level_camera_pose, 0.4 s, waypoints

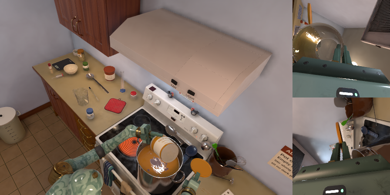R 348 1015 462, 53 26 80, -15 97 -22, 8. L 146 923 644, 84 -36 -41, -20 -90 38, 7. Base. Camera 1375, 5 69 72, 100 -7 0
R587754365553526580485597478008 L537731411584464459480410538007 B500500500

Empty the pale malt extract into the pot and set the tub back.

R587754366553526580485597478000 L537731411584465459481410538000
